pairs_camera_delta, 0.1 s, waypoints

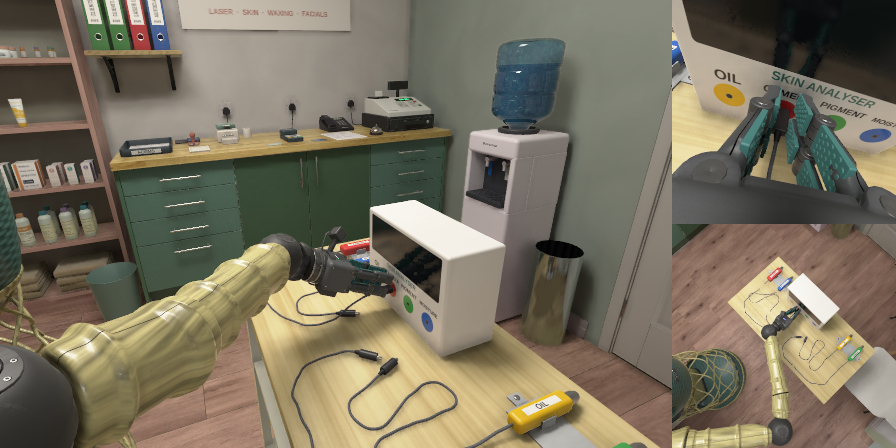R 90 120 786, 84 26 48, 38 34 -86, 17. Camera 483, -3 -93 -37

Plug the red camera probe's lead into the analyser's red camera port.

position x=-1 y=-1 z=+0 rotation rx=-0.1 ry=-0.1 rz=-0.5 grip=+17
